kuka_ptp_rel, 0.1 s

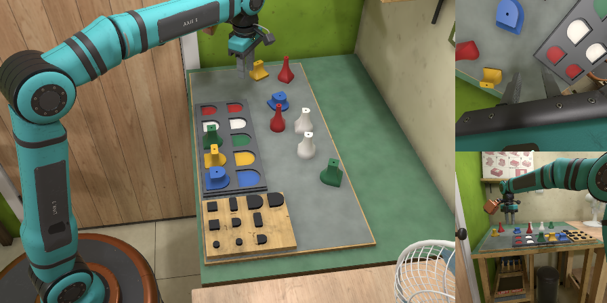R joints -35 10 84 0 86 -108, 631 401 119, 0 0 -100, -59 -80 0, 38. Base. Camera 520 -623 823, 3 70 -71, 100 -8 -4

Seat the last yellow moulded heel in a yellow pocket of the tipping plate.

PTP_REL {A1 -0.59, A2 1.47, A3 -1.74, A4 0.21, A5 0.21, A6 -8.01}
